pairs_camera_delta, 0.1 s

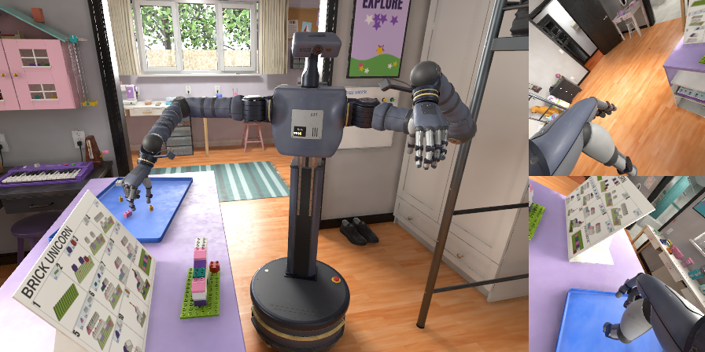R -439 99 1101, 0 93 36, -47 32 -83, 33, tips 15 14 124, 15 79 125, 6 44 74, -10 40 66, -21 39 60. L 392 -51 802, -1 93 36, 20 -36 91, 96, tips 15 12 123, 21 -106 124, 4 -106 125, -13 -107 122, -28 -104 102. Base. Camera 614, 0 -93 -36

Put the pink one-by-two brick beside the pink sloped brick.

R: position x=-36 y=-4 z=+39 rotation rx=+0.4 ry=-3.4 rz=-1.0 grip=-1 thumb thumb_x=+0 thumb_y=+0 thumb_z=+0 index index_x=+0 index_y=+0 index_z=+0 middle middle_x=+0 middle_y=+0 middle_z=-1 ring ring_x=+0 ring_y=+0 ring_z=+0 little little_x=+0 little_y=+0 little_z=+0 | L: position x=+0 y=+0 z=+0
